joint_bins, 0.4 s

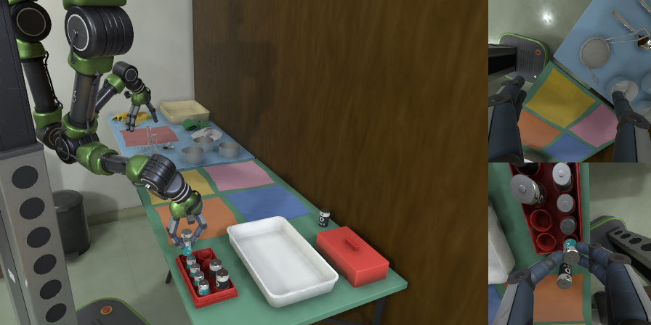R joints 84 -34 131 34 -76 120, 164 -417 889, 0 0 -100, -90 43 0, 16, tips 0 -16 144, 12 17 146, -12 17 146. L joints -6 -2 131 -10 -90 -168, 462 203 1026, 0 0 -100, 98 17 0, 126, tips 0 75 145, 12 -74 147, -12 -74 147. Torso joints 698. Base. Camera -408 -1111 1523, 70 60 -40, 66 -75 3

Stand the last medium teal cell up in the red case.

123 131 124 122 127 134 2 128 128 128 128 128 128 128 127 127 128 128 128 128 128 128 255 128 128 128 128 128 128 128 128 128 128 128 128 128
